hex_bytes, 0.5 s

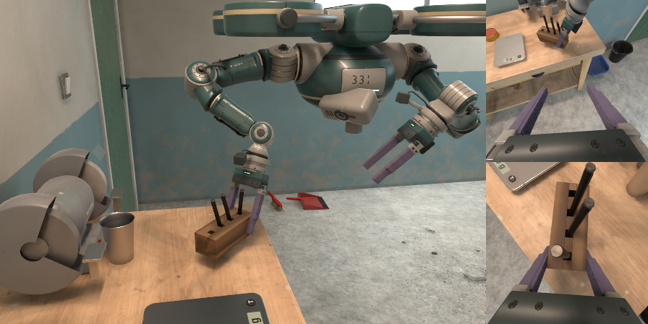R -12 445 810, -26 89 -38, -82 1 57, 60. L 298 300 803, -68 73 5, 8 0 100, 80. Camera 497, 0 33 94, 100 0 0

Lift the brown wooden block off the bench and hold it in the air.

84E7167649F97FE43A60A8397C68398447FE7AF000
